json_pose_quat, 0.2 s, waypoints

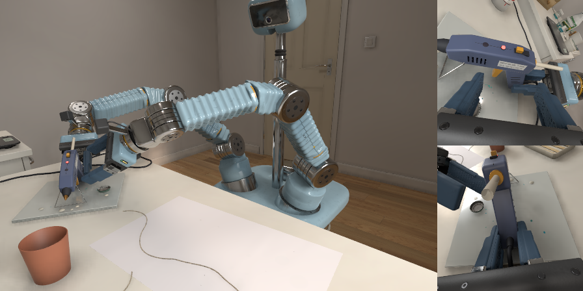R 706 -147 782, 39 73 -56, 88 -47 0, 25. L 696 -71 823, 48 -75 -46, -47 -66 59, 78. Camera 912 575 1033, -68 -68 -28, -70 72 -4
{"right": {"position": [0.706, -0.147, 0.782], "rotation": [0.244, -0.757, -0.455, -0.401], "gripper": 0.025}, "left": {"position": [0.696, -0.071, 0.823], "rotation": [0.396, 0.845, -0.120, 0.340], "gripper": 0.078}}

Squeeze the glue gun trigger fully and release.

{"right": {"position": [0.707, -0.148, 0.782], "rotation": [0.245, -0.756, -0.454, -0.402], "gripper": 0.000}, "left": {"position": [0.705, -0.088, 0.813]}}
